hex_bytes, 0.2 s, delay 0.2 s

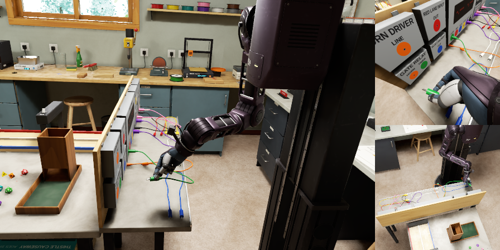R -70 476 730, -44 70 -56, -39 41 83, 2, tips 16 28 105, 13 49 106, 6 38 54, -8 35 49, -19 35 44. Base. Camera 611, 2 38 93, 100 -6 0

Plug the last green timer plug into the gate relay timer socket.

8549468C27D384492BFFF800800800800800800800800800800800800800800800800800800
